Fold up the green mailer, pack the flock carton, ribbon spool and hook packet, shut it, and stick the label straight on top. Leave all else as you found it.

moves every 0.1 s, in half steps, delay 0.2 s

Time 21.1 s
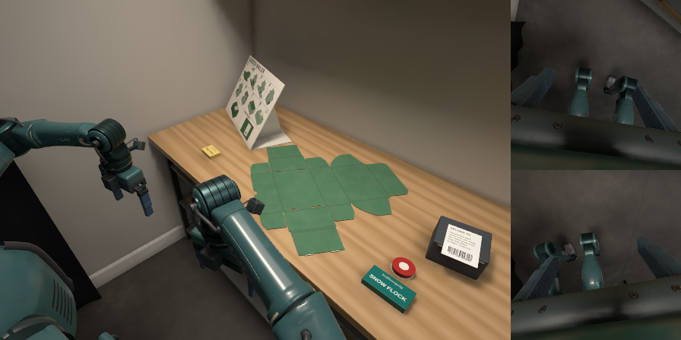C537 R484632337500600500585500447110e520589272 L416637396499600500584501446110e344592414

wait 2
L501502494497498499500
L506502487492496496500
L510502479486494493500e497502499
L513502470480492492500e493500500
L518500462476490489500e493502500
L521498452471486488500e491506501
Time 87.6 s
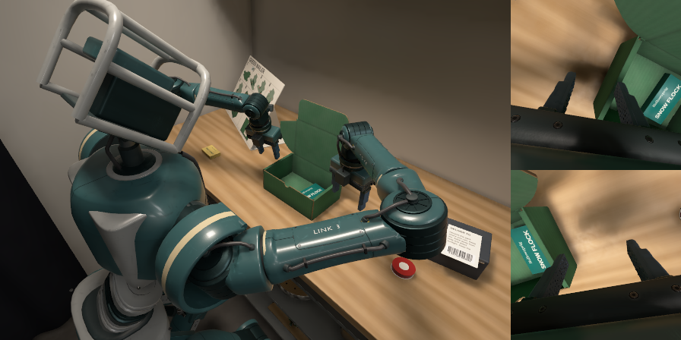C537 R567644401509599506555500416082e559585323 L506646470516596523587497451056e428593487

R573510399499518499503e490516420 L400516571490438502506
R572510400499518499500e486516424 L400522571490442502500
R569510403500518500500 L401524574490444502506
R560508419500514500500 L401524574490446502500
R545506438497512500500 L402524573490446502506
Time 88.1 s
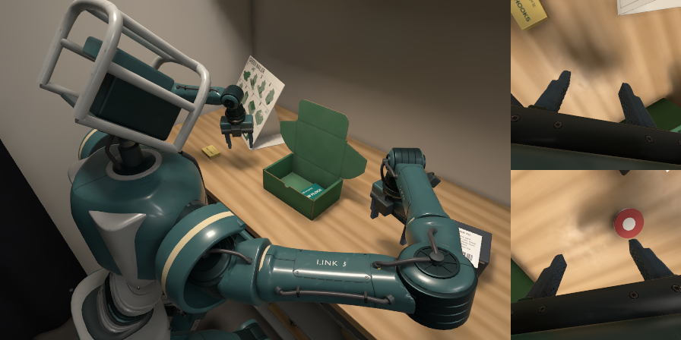C537 R585646378510599505543500409088e557589306 L483649486504598519600496500073e409596490

R523504467 L403522571492446503500
L407522567493450502504e436508484
L423518556493458502500e446506485
L442514544494468500500e463502487
L468508525497482500500e481502494
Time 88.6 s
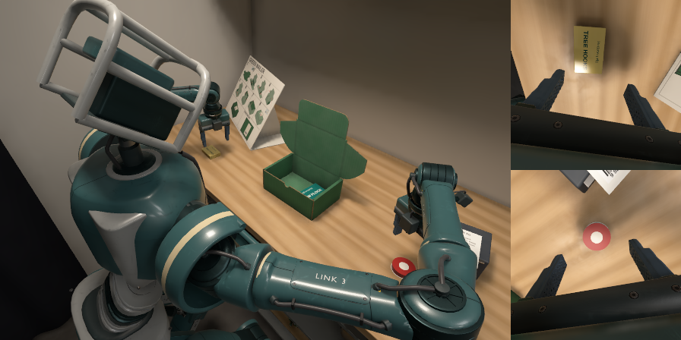C537 R592647367510599503536500407088e555592297 L458655505496599511589499546084e387601487

hold
L500500500
L501500499501500501500
hold
hold
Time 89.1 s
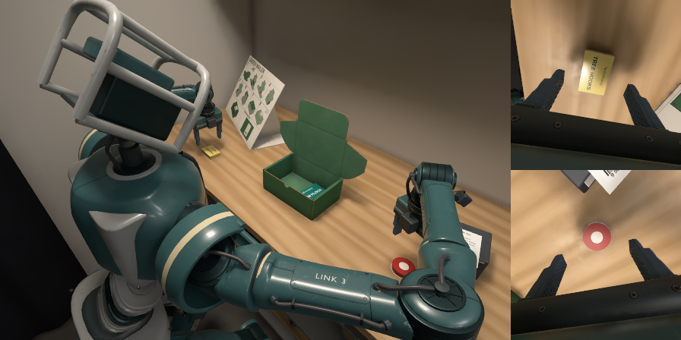C537 R592647367510599503536499407088e555592297 L452656509495600508583500556084e382601486

R503536500 L501526501500500500495
R504570498500500500489 L503550500500500500485
R504588498 L503556500
R503580500501500499480e506518508 L503546500500500500492
R500560500e503508506 L500534500
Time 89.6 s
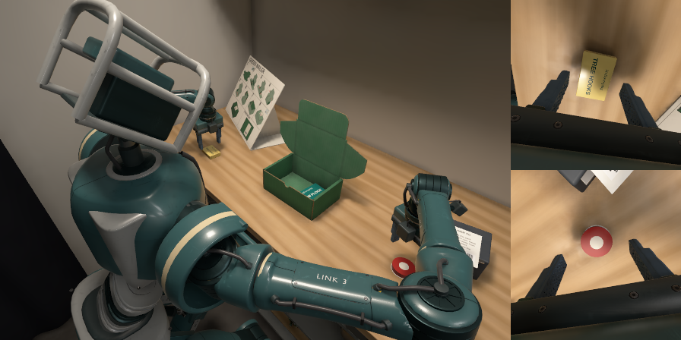C537 R593657367510599503536499407084e555594298 L453663509494599509582500557069e383602486

R500538500e503506506 L499524501
R500516500 L500512500
hold
hold
hold
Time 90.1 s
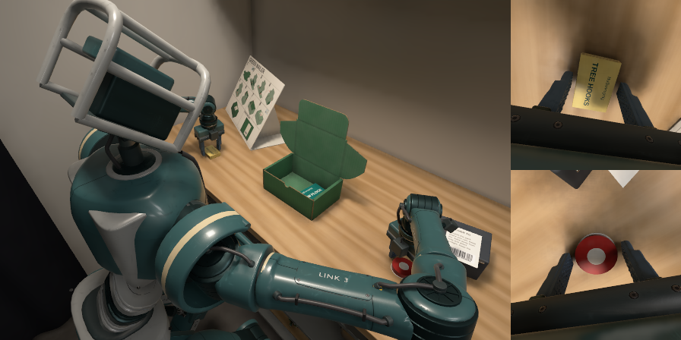C537 R593668367510599504536500407068e556597299 L453670509494599508582500557063e384604486

R499500499500500500497 L500500500500500500497
L500500500500500500496
R500500500500500500497 L500500500500500500497
hold
R500500500500500500497 L500500500500500500497
hold
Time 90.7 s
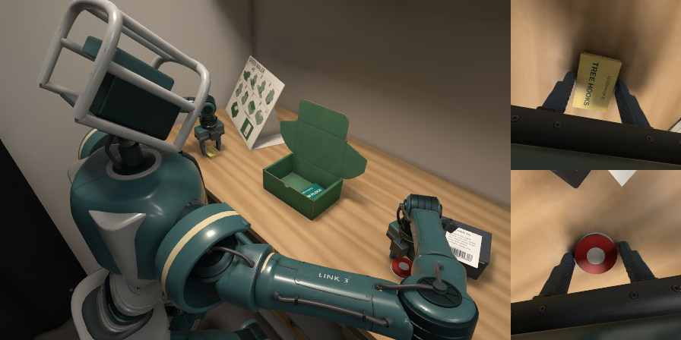C537 R593668367510599504536500407063e556597299 L453670509494599509582500557057e384604486

R500500500500500500497 L500500500500500500497
hold
R500500500500500500497 L500500500500498500497
hold
L500500500500500500500
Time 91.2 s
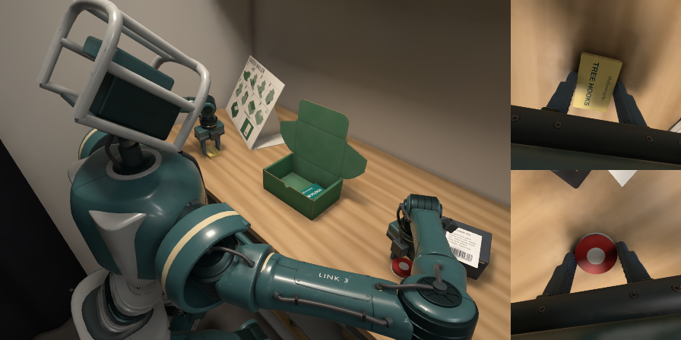C537 R593668367510599504536500407055e556597299 L453670509494599508582500557050e384604486

hold
R500500500500500500497 L500500500500500500497
R500500500500500500496 L500500500500500500496
R500500500500500500508 L500500500500500500508
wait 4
R500468500 L500468500
R501432501 L504434498500504500500
R499400504 L524416486500518500500
R493392513 L547420470500538500500
